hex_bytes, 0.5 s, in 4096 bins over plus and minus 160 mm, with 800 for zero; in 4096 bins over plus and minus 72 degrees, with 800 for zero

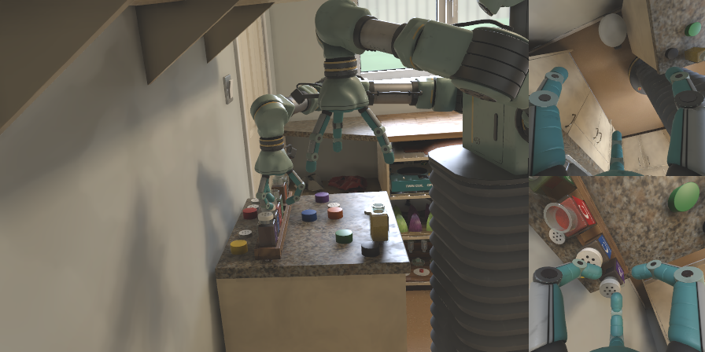R -10 444 1241, -1 100 0, 44 1 -90, 46, tips 0 -31 132, 27 15 132, -27 15 132. L 130 251 943, 0 100 0, -5 0 100, 142, tips 0 82 147, 71 -41 147, -71 -41 147. Base. Camera 568, -3 28 96, 100 10 0

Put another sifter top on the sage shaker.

E646BC9097F58008BEACE8008008008008008008008008007FE80D7FD800800800000800800800800800800800800800800800800
